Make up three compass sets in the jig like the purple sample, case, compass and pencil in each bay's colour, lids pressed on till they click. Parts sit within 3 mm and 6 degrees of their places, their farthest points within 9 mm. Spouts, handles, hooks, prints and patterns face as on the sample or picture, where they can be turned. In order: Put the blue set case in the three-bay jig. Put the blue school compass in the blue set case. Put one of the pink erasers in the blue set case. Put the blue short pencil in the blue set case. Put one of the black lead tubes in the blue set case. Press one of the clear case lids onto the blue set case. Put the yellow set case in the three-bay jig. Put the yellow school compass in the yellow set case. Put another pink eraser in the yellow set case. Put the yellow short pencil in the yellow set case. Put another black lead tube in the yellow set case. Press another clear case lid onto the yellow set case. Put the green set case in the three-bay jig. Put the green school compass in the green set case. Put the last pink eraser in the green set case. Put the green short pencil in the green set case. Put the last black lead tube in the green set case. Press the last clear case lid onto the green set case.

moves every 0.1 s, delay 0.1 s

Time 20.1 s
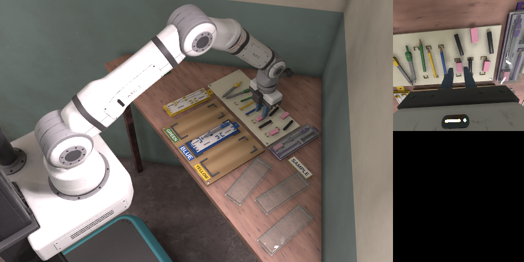C553 R555781479500600500558500419024e494661443

R500509498
R500513499
R500513500
R500511500
R500507499
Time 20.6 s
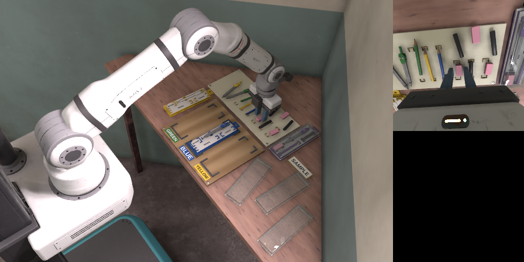C553 R555786479500600500558500419024e496664444

hold
hold
R500500500500500500487
hold
hold
hold
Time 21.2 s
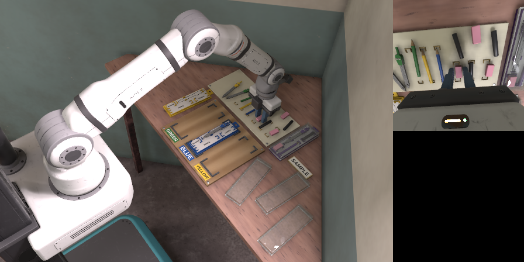C553 R555787479500600500558500419017e496666444

hold
hold
R500493500500500500495
R499486500
R497478499
R494475497
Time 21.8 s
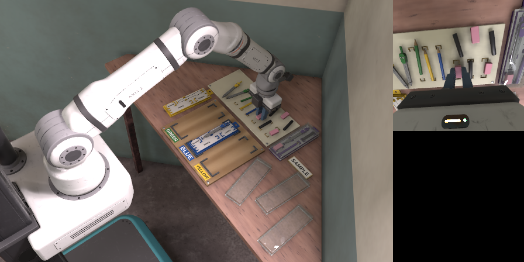C553 R555783479500600500558500419015e496664443

R484477492
R472483486
R460490481
R452496477
R449499475
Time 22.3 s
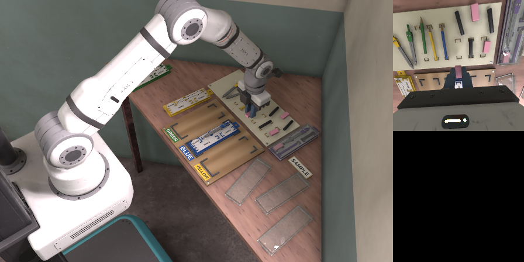C553 R542775472500600500558500419015e489650440

R449499475
R449499475499501501500
R449500475
R449502475
R451504476500500500500
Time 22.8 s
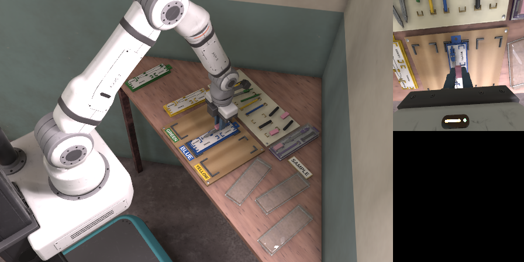C553 R515775459500600500557500418015e478636436

R459507480
R468508484
R480508490
R490506495
R496503498
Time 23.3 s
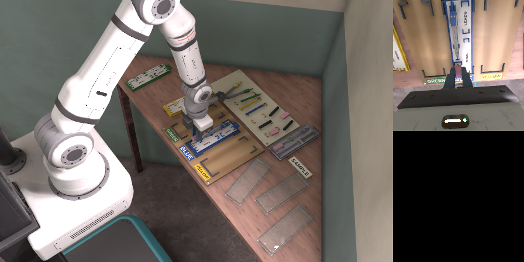C553 R498779451500600500557500418015e474632435

hold
R500500500
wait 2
R500503500
R500507500
R500508500
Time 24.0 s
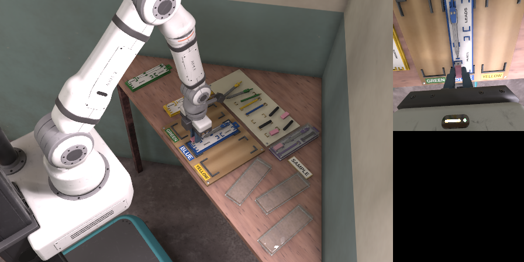C553 R498780451500600500557500418015e475632435

R500506500
R500504500
R500504500
hold
hold
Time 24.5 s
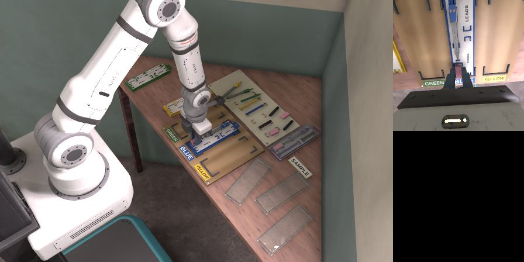C553 R498783451500600500557500418015e477635437

hold
R500500499500500500510
R500500499500500500505
hold
hold
R500497500
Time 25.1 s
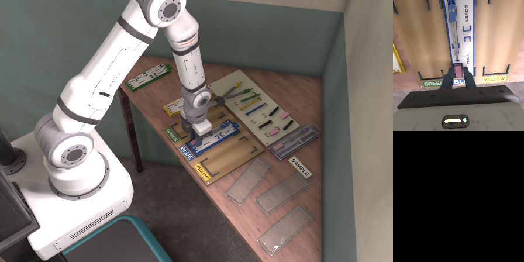C553 R498783451500600500557500418021e477635437

R500493500
R500488501
R502484502
R509484506
R518487512
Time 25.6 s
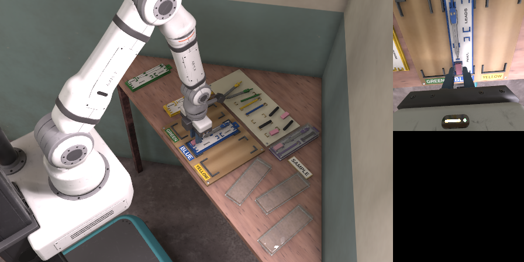C553 R498779451500600500557500418020e474632435

R528491520500500500497
R536496526
R541500530
R543501531
R543500531
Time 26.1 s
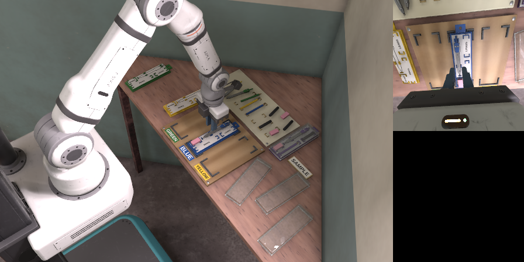C553 R513775462500600500557500418017e476635437

R543500531
R543500531
R543500531
R542502530
R541505529
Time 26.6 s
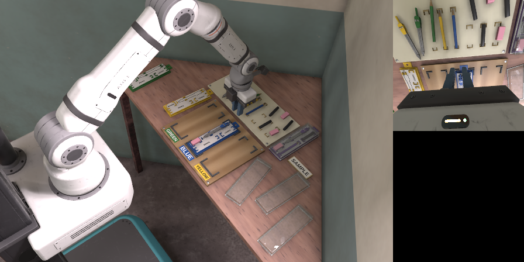C553 R535775478500600499557500418017e484647443

R536509526
R529511521
R520511514
R512509508
R506506504
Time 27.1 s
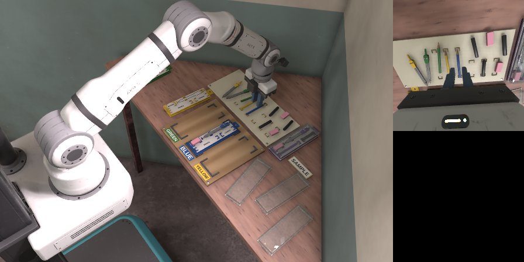C553 R552779490500600499557500418017e492663448

hold
R500501500
hold
hold
R499504499
R499509499
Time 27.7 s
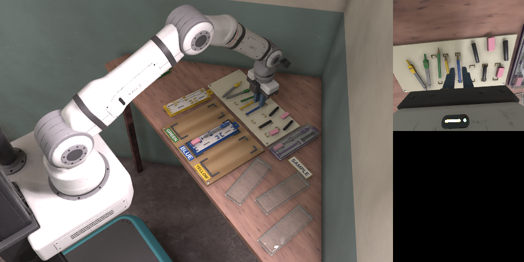C553 R554781491500600500557500418017e493666449

R499513499
R499514499
R500511500
R500507500
hold
